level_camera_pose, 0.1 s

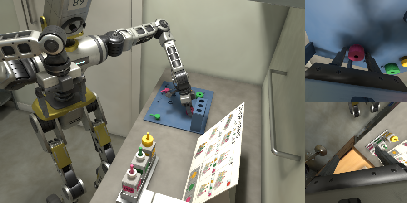R -237 516 650, 0 100 0, 75 0 67, 110. L 242 894 1119, 34 94 -5, 14 0 99, 58. Base. Camera 920, 3 60 80, 100 -5 0
R441629412500600500575500567110 L561724530534594495514500599058 B500500500

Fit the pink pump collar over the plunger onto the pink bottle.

hold
